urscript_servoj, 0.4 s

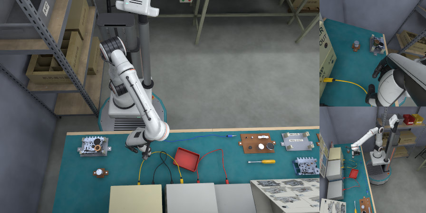R joints -30 1 109 -52 102 120, 480 136 86, 25 16 -95, -37 -90 -24, 11, tips 24 43 155, 25 90 156, 9 62 105, -14 57 94, -30 56 85. Torso joints 304. Base. Camera 731 223 1164, -44 1 -90, 1 100 1
servoj([-0.5276, 0.0175, 1.8991, -0.9112, 1.7755, 2.0924])
rq_move(234)
set_thumb([0.024, 0.043, 0.155])
set_index([0.025, 0.090, 0.156])
set_middle([0.009, 0.062, 0.105])
set_ring([-0.014, 0.057, 0.094])
set_little([-0.030, 0.056, 0.085])
set_torso([0.304])
set_base([0.000, 0.000, 0.0000])

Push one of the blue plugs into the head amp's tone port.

servoj([-0.5611, 0.0537, 1.8506, -0.9205, 2.0287, 2.2180])
set_thumb([0.023, 0.043, 0.155])
set_index([0.025, 0.089, 0.157])
set_little([-0.030, 0.055, 0.084])
set_base([0.000, 0.000, -0.0002])
